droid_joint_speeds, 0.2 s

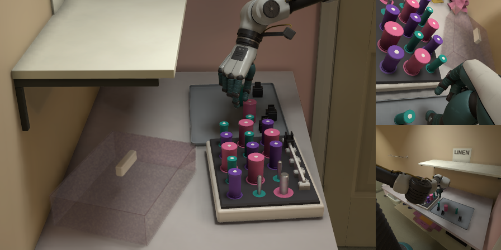R joints -6 61 83 88 -51 -46, 389 -530 119, 0 0 -100, 88 47 0, 16, tips 15 25 124, 15 69 125, 6 44 74, -10 41 66, -22 39 59. Torso joints 435. Base. Camera 1201 672 826, -42 -77 -47, -87 49 -3

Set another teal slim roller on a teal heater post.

[0.10, -0.05, -0.17, 0.06, -0.08, -0.16, 0.82, 0.000, 0.000, 0.000, 0.000, 0.000, 0.000, 0.000, 0.000, 0.000, 0.000, 0.000, 0.000, 0.000, 0.000, 0.000, 0.000, 0.053, 0.204, -0.11]
